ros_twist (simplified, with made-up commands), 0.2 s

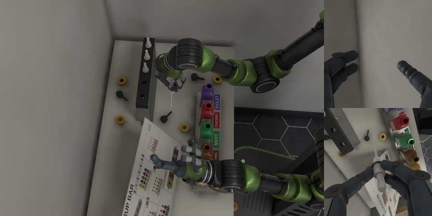R 554 -9 405, -7 1 -100, -99 14 7, 7, tips 0 -13 145, 12 12 147, -12 10 146. L 462 324 691, 45 12 88, 85 23 -47, 63, tips 0 41 146, 12 -40 147, -12 -40 146. Base. Camera 393 579 1548, 13 -39 -91, -96 -29 -1

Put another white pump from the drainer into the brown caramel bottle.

right_twist: {linear: {x: -0.208, y: 0.131, z: 0.001}, angular: {x: -0.01, y: -0.04, z: 0.59}}
right_gripper: {position: 0.000}
right_thumb: {thumb_x: 0.000, thumb_y: 0.000, thumb_z: 0.000}
right_index: {index_x: 0.000, index_y: 0.000, index_z: 0.000}
right_middle: {middle_x: 0.000, middle_y: 0.000, middle_z: 0.000}
left_twist: {linear: {x: 0.002, y: 0.001, z: -0.001}, angular: {x: 0.00, y: 0.00, z: 0.00}}
left_gripper: {position: 0.063}
left_thumb: {thumb_x: 0.000, thumb_y: 0.000, thumb_z: 0.000}
left_index: {index_x: 0.000, index_y: 0.000, index_z: 0.000}
left_middle: {middle_x: 0.000, middle_y: 0.000, middle_z: 0.000}
cmd_vel: {linear: {x: 0.000, y: 0.000}, angular: {z: 0.00}}
